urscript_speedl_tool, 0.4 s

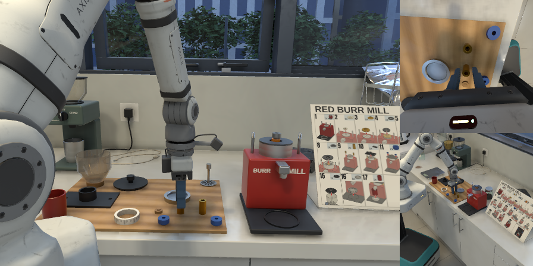R -43 314 669, 0 100 0, 13 0 -99, 29. Base. Camera 1158, 0 21 98, 100 -2 0

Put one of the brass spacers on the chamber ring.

speedl(in_tool([0.000, -0.001, 0.020, 0.00, 0.00, 0.00]), a=5)
rq_move(189)
set_base([0.000, 0.000, 0.000])
